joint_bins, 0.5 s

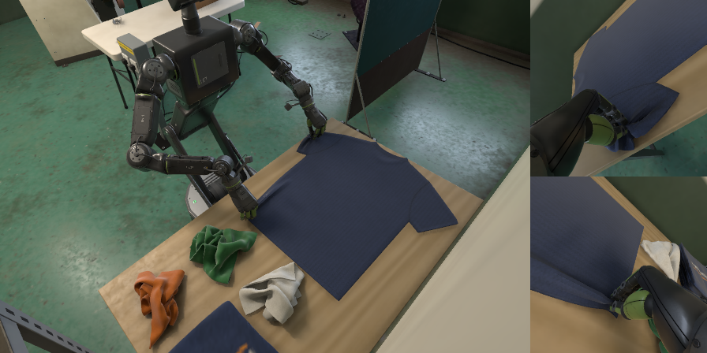R joints 45 44 -59 94 32 -63 50, 552 -229 819, 0 0 -100, 100 -1 0, 0, tips 16 39 126, 22 53 126, 5 53 126, -12 47 122, -28 49 109. L joints 7 38 -17 117 22 -75 29, 446 264 822, 0 1 -100, -100 1 0, 0, tips 16 -39 125, 23 -52 126, 4 -48 125, -12 -47 122, -28 -49 109. Torso joints 436. Base. Camera 1137 -645 1849, -50 43 -76, 69 72 -5

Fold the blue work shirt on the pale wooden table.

116 142 131 165 120 113 145 0 128 128 128 128 128 128 128 128 128 128 128 128 128 128 128 102 142 143 159 133 123 136 0 128 128 128 128 128 128 128 128 128 128 128 128 128 128 128 128 128 128 128
